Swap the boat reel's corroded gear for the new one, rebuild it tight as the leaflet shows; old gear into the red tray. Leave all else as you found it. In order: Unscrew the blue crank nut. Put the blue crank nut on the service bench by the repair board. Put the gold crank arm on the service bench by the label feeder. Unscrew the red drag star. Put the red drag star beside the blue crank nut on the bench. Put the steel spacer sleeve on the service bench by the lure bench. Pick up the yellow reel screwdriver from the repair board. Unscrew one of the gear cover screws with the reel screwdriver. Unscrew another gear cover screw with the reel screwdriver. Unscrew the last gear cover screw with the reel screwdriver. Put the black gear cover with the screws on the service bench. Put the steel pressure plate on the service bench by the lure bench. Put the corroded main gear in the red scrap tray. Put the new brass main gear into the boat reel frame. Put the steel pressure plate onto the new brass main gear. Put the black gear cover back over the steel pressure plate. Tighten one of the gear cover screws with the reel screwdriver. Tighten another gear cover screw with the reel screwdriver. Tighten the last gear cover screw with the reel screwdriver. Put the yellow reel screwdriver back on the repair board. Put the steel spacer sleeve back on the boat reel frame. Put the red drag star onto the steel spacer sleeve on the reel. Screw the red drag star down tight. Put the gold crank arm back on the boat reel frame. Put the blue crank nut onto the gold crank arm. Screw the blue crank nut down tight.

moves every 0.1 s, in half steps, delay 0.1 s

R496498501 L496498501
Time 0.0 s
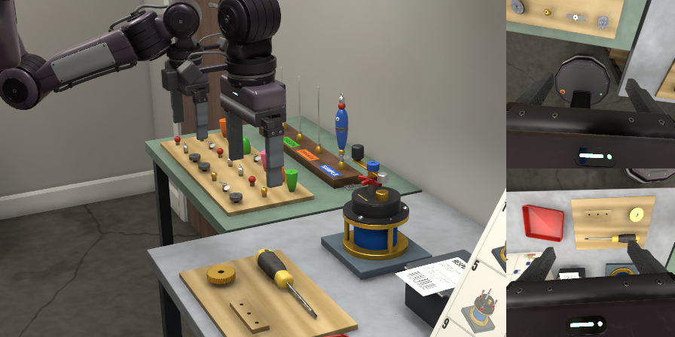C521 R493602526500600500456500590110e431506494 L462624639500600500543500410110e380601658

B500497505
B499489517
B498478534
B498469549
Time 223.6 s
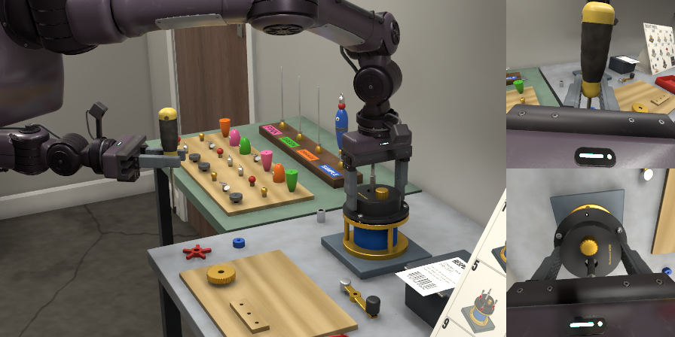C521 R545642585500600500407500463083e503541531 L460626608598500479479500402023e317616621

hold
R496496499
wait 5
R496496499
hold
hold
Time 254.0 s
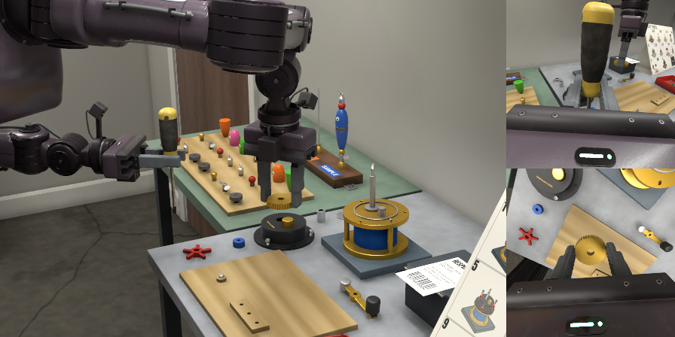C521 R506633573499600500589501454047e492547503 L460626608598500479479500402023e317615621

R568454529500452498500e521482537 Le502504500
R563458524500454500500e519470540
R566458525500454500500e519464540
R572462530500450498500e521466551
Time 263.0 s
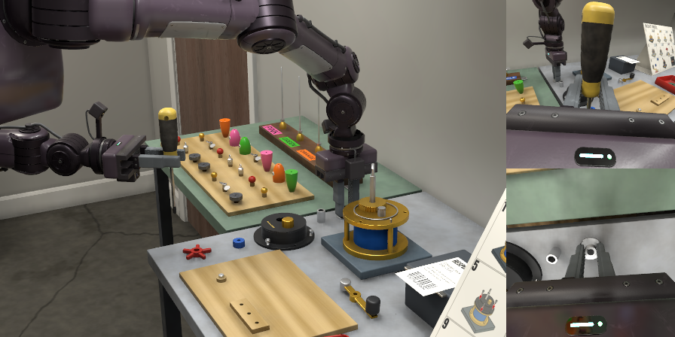C521 R537666626500600500593500537017e498558574 L460626608598500479479500402023e317615621

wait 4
R498496498
hold
hold
hold
R496494499
R496488499
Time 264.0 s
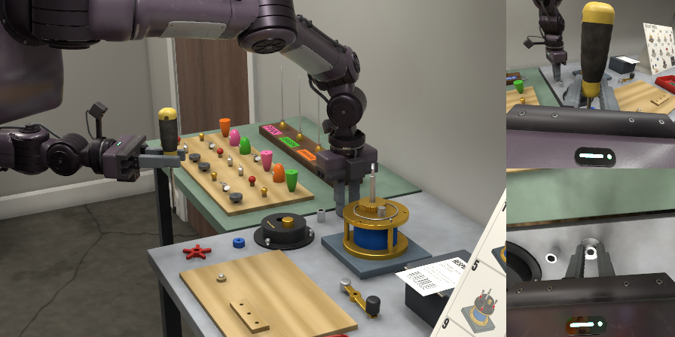C521 R537665626500600500593500537017e498558574 L460626608598500479479500402023e317615621

R498482500
R498474498
R496454497
R497434495
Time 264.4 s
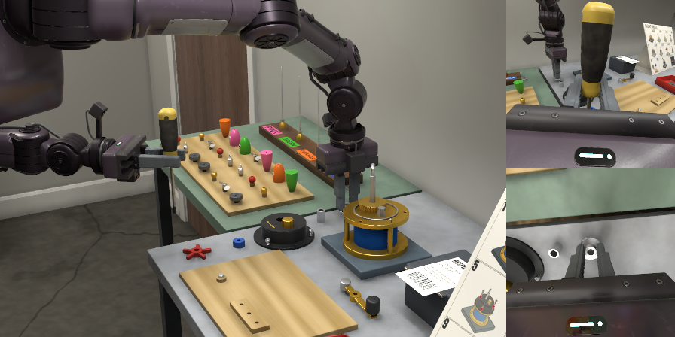C521 R537659626500600500593500537017e500553571 L460626608598500479479500402023e317615621

R499418484
R502412470
R505412454
R507416444e509446441
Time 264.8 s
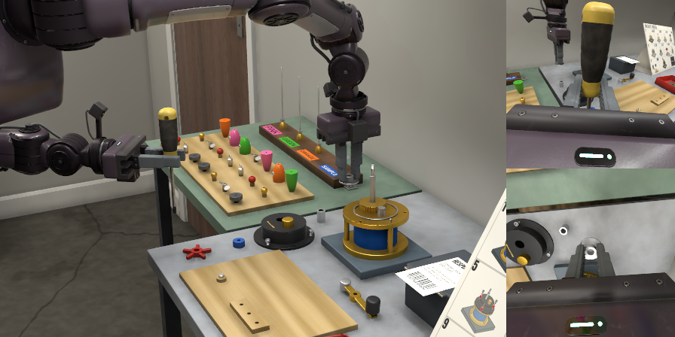C521 R538643622500600500593499537017e503545564 L460626608598500479479500402023e317615621

R507416440e505452440
R508418436
R509426432
R510438427
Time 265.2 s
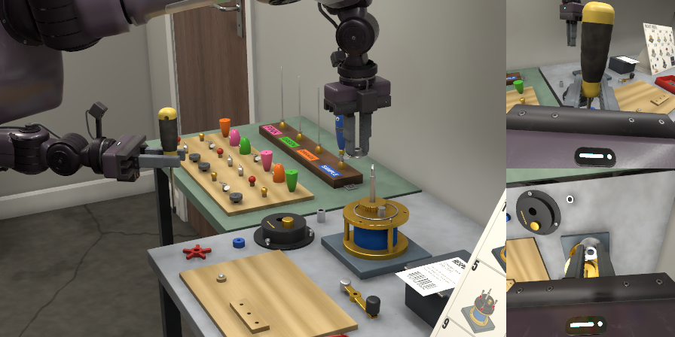C521 R540624606500600500593500537017e504533545 L460626608598500479479500402023e317615621

R512452419
R512466419
R508478436
R504488460
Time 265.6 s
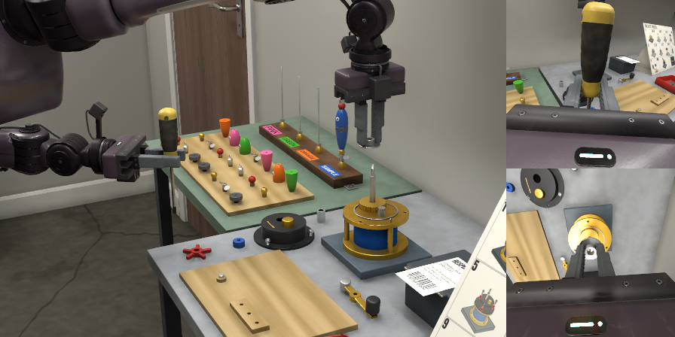C521 R543617591500600500593500537017e503532533 L460626607598500479479500402023e317615621

R499494482
R497496495
hold
hold
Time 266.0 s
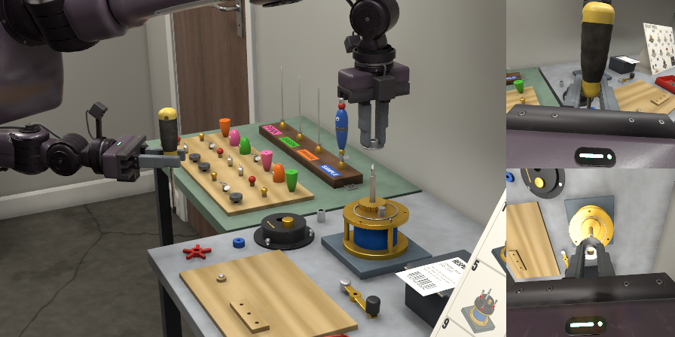C521 R543616588500600500593500537017e502532529 L460626608598500479479500402023e317615621

R498504500500502500500
R498512500
R496526501
R496536501
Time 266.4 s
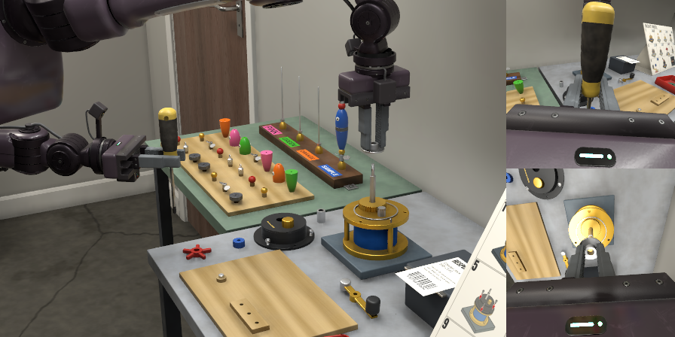C521 R544618588500600500593500537017e502532529 L460626608598500479479500402023e317615621

R498540500
R498536500
R496532499
R496530499
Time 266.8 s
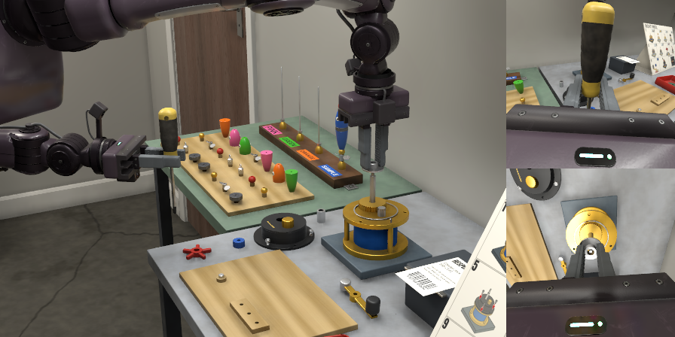C521 R544627588500600500593500537017e503535530 L460626608598500479479500402023e317615621

R496536499
R496544499
R496546499e504512513
R496538499e503508515
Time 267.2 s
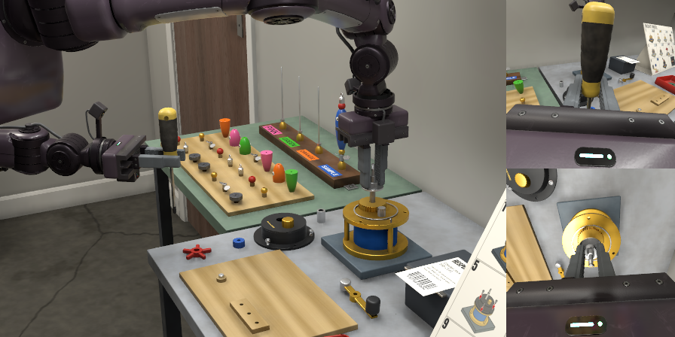C521 R544637588500600500593500537017e504539532 L460626608598500479479500402023e317615621

R496524499
R496512499
hold
hold
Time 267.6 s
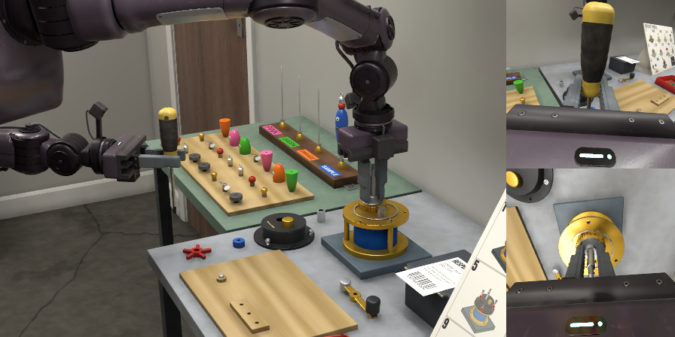C521 R544641588500600500593500537017e504540533 L460626608598500479479500402023e317615621

hold
R496498499500500500516
hold
hold
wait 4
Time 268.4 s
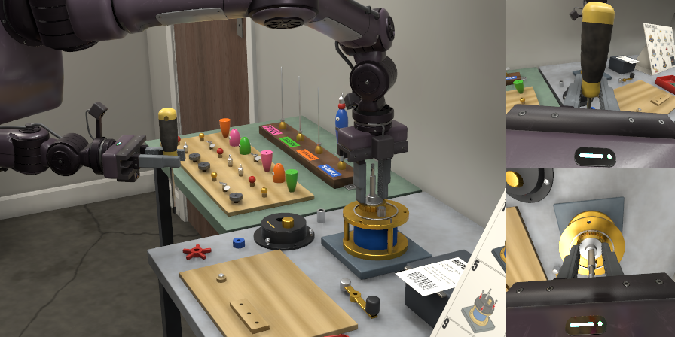C521 R543641588500600500593500537033e504540533 L460626608598500479479500402023e317615621

hold
R498490500
R498474500
R498458502
R496446499
